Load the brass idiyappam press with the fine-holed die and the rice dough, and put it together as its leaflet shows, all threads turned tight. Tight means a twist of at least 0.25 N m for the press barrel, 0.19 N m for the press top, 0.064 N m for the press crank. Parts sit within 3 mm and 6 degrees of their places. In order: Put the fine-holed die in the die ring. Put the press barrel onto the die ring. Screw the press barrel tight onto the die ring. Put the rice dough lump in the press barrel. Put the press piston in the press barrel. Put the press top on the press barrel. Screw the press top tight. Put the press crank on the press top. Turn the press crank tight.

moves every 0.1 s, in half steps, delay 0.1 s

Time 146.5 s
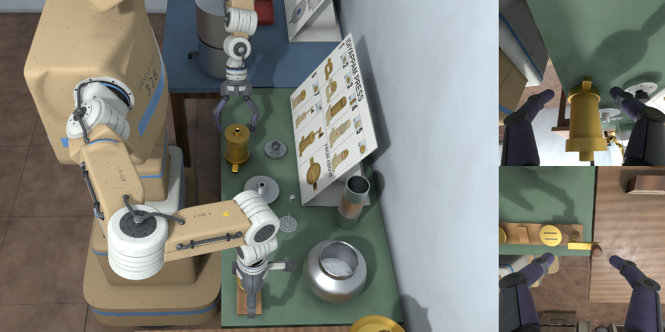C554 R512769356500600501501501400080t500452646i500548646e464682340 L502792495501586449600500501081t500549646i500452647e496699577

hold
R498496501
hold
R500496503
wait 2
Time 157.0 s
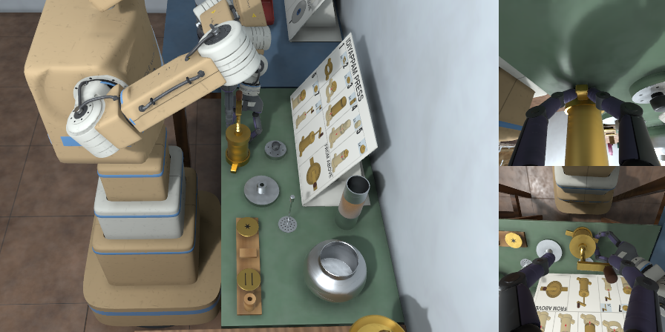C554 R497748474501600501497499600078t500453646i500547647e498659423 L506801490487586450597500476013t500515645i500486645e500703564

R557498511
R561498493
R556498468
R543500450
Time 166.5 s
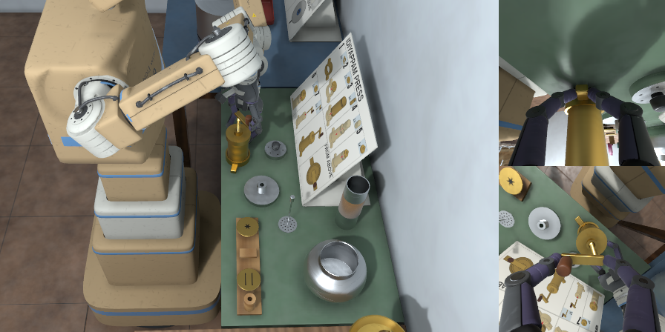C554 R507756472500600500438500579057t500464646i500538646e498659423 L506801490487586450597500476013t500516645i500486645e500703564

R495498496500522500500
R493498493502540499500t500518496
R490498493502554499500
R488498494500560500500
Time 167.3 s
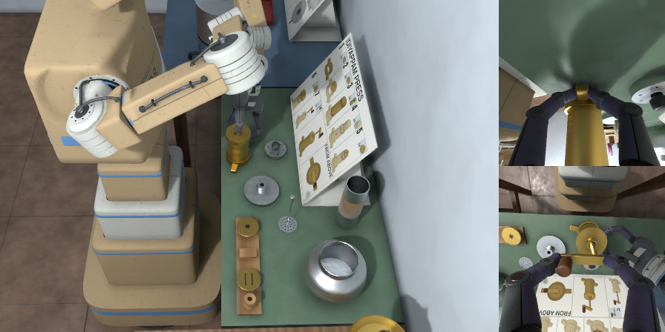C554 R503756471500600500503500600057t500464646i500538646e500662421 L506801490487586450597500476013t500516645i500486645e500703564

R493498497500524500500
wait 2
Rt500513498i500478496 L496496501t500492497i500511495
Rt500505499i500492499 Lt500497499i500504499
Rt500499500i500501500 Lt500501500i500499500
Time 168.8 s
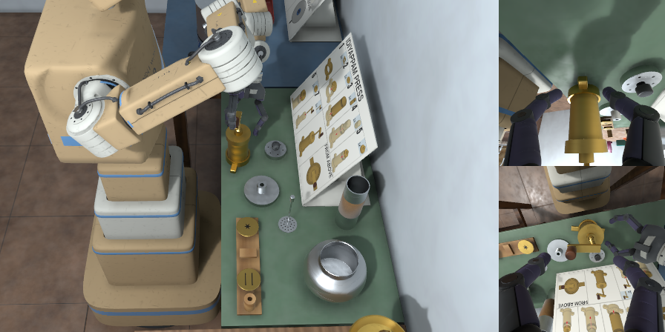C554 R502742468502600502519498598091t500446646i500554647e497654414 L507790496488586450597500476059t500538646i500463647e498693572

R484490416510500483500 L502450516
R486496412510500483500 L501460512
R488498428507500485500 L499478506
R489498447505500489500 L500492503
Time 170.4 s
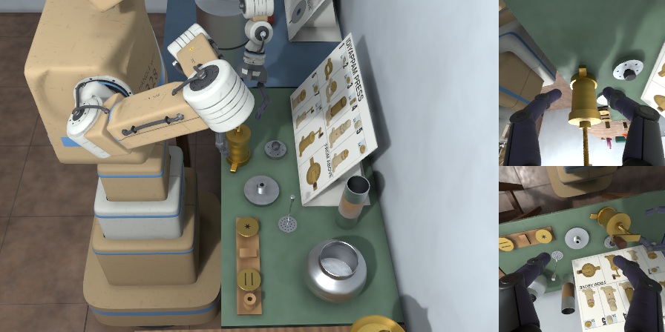C554 R498741446519598510518487598091t500446646i500554647e494652391 L508780499487586450597500476059t500538646i500462647e496687576

hold
hold
hold
hold
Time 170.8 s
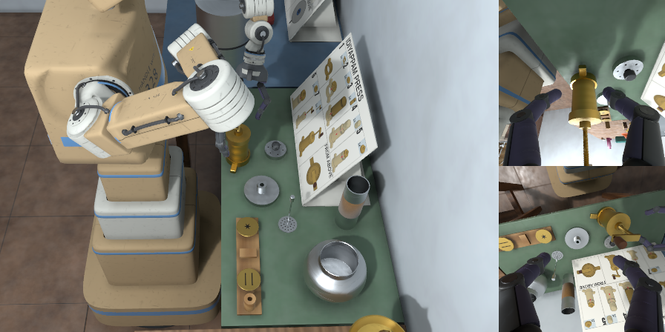C554 R498741446519598510518487598091t500446646i500554647e494652391 L508780499487586450597500476059t500538646i500462647e496687576

hold
hold
hold
hold
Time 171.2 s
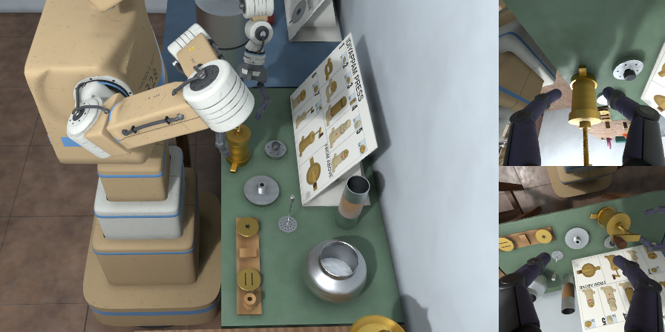C554 R498741446519598510518487598091t500446646i500554647e494652391 L508780499487586450597500476059t500538646i500462647e496687576

done
